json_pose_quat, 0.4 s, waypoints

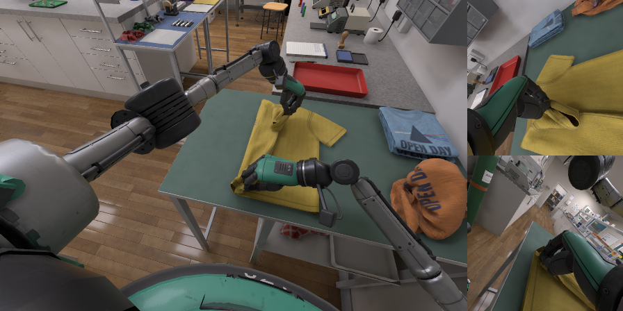R 334 40 932, 0 42 -91, 1 91 42, 0, tips 15 51 119, 21 56 125, 4 56 125, -12 51 121, -28 53 109. L 638 -21 959, 0 1 -100, -40 92 1, 0, tips 16 -47 122, 17 -58 126, 4 -52 124, -12 -49 122, -28 -51 109. Base. Head 15 50. Camera 93 20 1383, 59 17 -79, 26 -97 -1
{"right": {"position": [0.334, 0.040, 0.932], "rotation": [0.000, 0.006, 0.976, 0.216], "gripper": 0.000, "thumb": [0.015, 0.051, 0.119], "index": [0.021, 0.056, 0.125], "middle": [0.004, 0.056, 0.125], "ring": [-0.012, 0.051, 0.121], "little": [-0.028, 0.053, 0.109]}, "left": {"position": [0.638, -0.021, 0.959], "rotation": [0.002, -0.204, 0.979, 0.005], "gripper": 0.000, "thumb": [0.016, -0.047, 0.122], "index": [0.017, -0.058, 0.126], "middle": [0.004, -0.052, 0.124], "ring": [-0.012, -0.049, 0.122], "little": [-0.028, -0.051, 0.109]}, "base": [0.000, 0.000, 0.000], "head": [0.263, 0.872]}

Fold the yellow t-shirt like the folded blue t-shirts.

{"right": {"position": [0.333, 0.051, 0.944], "thumb": [0.019, 0.065, 0.111], "index": [0.020, 0.042, 0.119], "middle": [0.004, 0.049, 0.121], "ring": [-0.012, 0.052, 0.121]}, "left": {"position": [0.637, 0.025, 0.990], "rotation": [0.002, -0.216, 0.976, 0.001], "thumb": [0.019, -0.069, 0.110], "index": [0.020, -0.037, 0.118], "middle": [0.005, -0.047, 0.121]}}
